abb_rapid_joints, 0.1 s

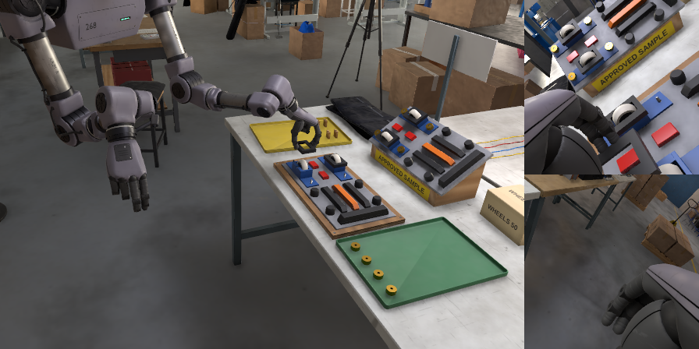R joints 2 -8 118 -29 -88 28, 444 -300 214, 0 0 -100, 79 -61 0, 29, tips 15 25 124, 22 69 125, 5 69 125, -11 40 66, -27 38 60. L joints 16 -2 81 -31 -74 54, 549 337 120, 0 0 -100, -63 -78 0, 46, tips 15 -16 124, 23 -77 125, 5 -77 125, -12 -42 56, -28 -40 51. Torso joints 597. Base. Camera 1100 -874 773, -44 74 -50, 86 52 2
T_ROB_R: MoveAbsJ [2.5,-8.4,118.2,-28.8,-88.0,28.0], vmax, fine, tool0;
T_ROB_R: g_MoveTo 28.9;
T_ROB_R: Set_thumb [15.3,24.7,123.9];
T_ROB_R: Set_index [22.4,68.5,125.1];
T_ROB_R: Set_middle [5.0,68.7,125.3];
T_ROB_R: Set_ring [-11.3,39.9,66.2];
T_ROB_R: Set_little [-27.1,37.7,59.7];
T_ROB_L: MoveAbsJ [16.2,-1.8,80.7,-31.1,-74.0,54.0], vmax, fine, tool0;
T_ROB_L: g_MoveTo 45.6;
T_ROB_L: Set_thumb [15.0,-16.2,124.2];
T_ROB_L: Set_index [23.2,-76.9,125.2];
T_ROB_L: Set_middle [5.0,-76.8,125.3];
T_ROB_L: Set_ring [-11.7,-41.8,56.1];
T_ROB_L: Set_little [-27.7,-39.8,51.4];
Set_torso [596.8];
Set_base [0.0,0.0,0.0];

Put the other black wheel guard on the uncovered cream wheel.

T_ROB_R: MoveAbsJ [2.5,-8.4,118.3,-28.7,-88.0,28.0], vmax, fine, tool0;
T_ROB_R: g_MoveTo 29.2;
T_ROB_R: Set_thumb [15.4,24.8,123.9];
T_ROB_R: Set_index [22.7,68.4,125.1];
T_ROB_R: Set_middle [5.0,68.0,125.3];
T_ROB_R: Set_ring [-11.5,39.9,65.7];
T_ROB_R: Set_little [-27.1,37.8,59.1];
T_ROB_L: MoveAbsJ [17.7,-4.8,75.8,-35.0,-71.7,57.0], vmax, fine, tool0;
T_ROB_L: g_MoveTo 30.8;
T_ROB_L: Set_thumb [16.9,-37.2,120.2];
T_ROB_L: Set_index [22.2,-66.4,123.4];
T_ROB_L: Set_middle [5.0,-66.2,122.3];
T_ROB_L: Set_ring [-11.5,-41.5,56.3];
T_ROB_L: Set_little [-27.5,-39.9,51.3];
Set_base [0.0,-0.1,0.0];
